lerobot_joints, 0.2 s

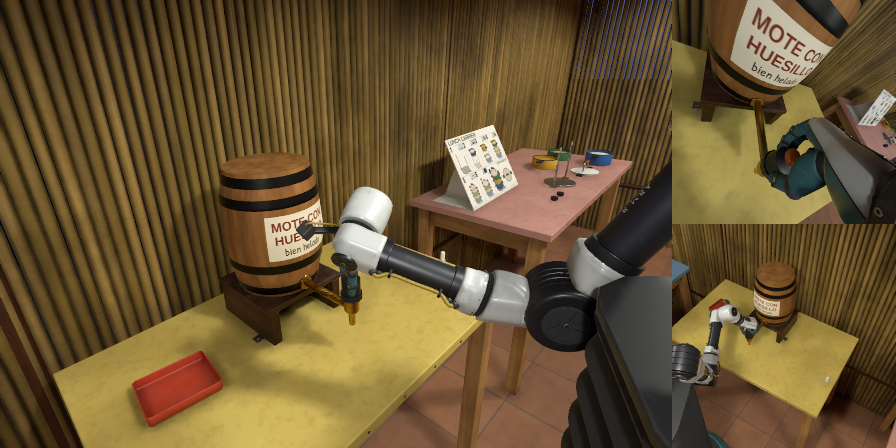R joints 21 1 86 -31 -88 58, 505 -326 182, -1 1 -100, 46 -89 -1, 31, tips 18 24 124, 23 70 125, 6 70 125, -10 40 60, -21 39 54. Torso joints 456. Base. Camera 288 333 621, 32 -86 -40, -94 -33 -5
{"j1.pos": 20.6, "j2.pos": 0.9, "j3.pos": 86.0, "j4.pos": -31.2, "j5.pos": -88.3, "j6.pos": 58.4, "grip.pos": 32, "thumb_x.pos": 17.6, "thumb_y.pos": 23.6, "thumb_z.pos": 124.3, "index_x.pos": 23.1, "index_y.pos": 69.5, "index_z.pos": 125.1, "middle_x.pos": 5.6, "middle_y.pos": 69.8, "middle_z.pos": 124.5, "ring_x.pos": -9.7, "ring_y.pos": 39.8, "ring_z.pos": 60.4, "little_x.pos": -20.9, "little_y.pos": 39.4, "little_z.pos": 54.5, "t1.pos": 456.4, "forward.pos": 0.0, "left.pos": 0.0, "turn_left.pos": 0.0}

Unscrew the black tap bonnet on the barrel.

{"j1.pos": 14.7, "j2.pos": 7.0, "j3.pos": 96.2, "j4.pos": -13.4, "j5.pos": -79.7, "j6.pos": 33.0, "grip.pos": 17, "thumb_x.pos": 16.9, "thumb_y.pos": 50.0, "thumb_z.pos": 115.8, "index_x.pos": 22.1, "index_y.pos": 58.4, "index_z.pos": 122.1, "middle_x.pos": 5.5, "middle_y.pos": 59.3, "middle_z.pos": 121.0, "ring_x.pos": -9.7, "ring_y.pos": 40.3, "ring_z.pos": 57.8, "little_x.pos": -20.7, "little_y.pos": 39.3, "little_z.pos": 53.1, "t1.pos": 456.4, "forward.pos": 0.0, "left.pos": -0.1, "turn_left.pos": 0.0}
